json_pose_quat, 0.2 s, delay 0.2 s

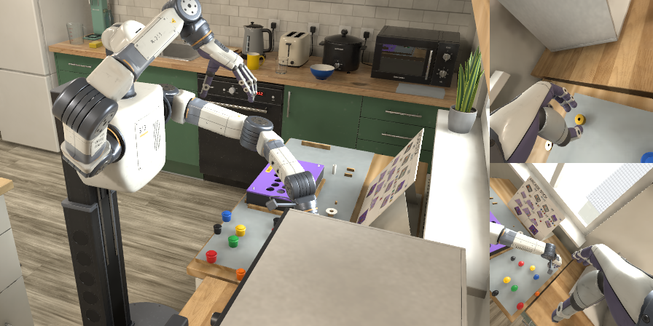R 420 -120 519, 0 0 -100, 97 26 0, 96, tips 15 -12 123, 21 106 124, 4 106 125, -13 107 122, -28 104 102. L 668 -116 55, 0 0 -100, -70 71 0, 34, tips 15 -23 124, 24 -71 125, 6 -71 125, -10 -40 66, -21 -39 60. Camera 796 -1181 897, -26 85 -45, 95 31 2
{"right": {"position": [0.420, -0.120, 0.519], "rotation": [0.000, -0.610, -0.792, 0.001], "gripper": 0.096, "thumb": [0.015, -0.012, 0.123], "index": [0.021, 0.106, 0.124], "middle": [0.004, 0.106, 0.125], "ring": [-0.013, 0.107, 0.122], "little": [-0.028, 0.104, 0.102]}, "left": {"position": [0.668, -0.116, 0.055], "rotation": [0.001, -0.381, 0.924, 0.001], "gripper": 0.034, "thumb": [0.015, -0.023, 0.124], "index": [0.024, -0.071, 0.125], "middle": [0.006, -0.071, 0.125], "ring": [-0.010, -0.040, 0.066], "little": [-0.021, -0.039, 0.060]}}

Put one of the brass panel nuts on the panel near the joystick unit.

{"left": {"position": [0.667, -0.115, 0.034], "thumb": [0.015, -0.023, 0.125], "middle": [0.006, -0.072, 0.125], "ring": [-0.010, -0.041, 0.066]}}
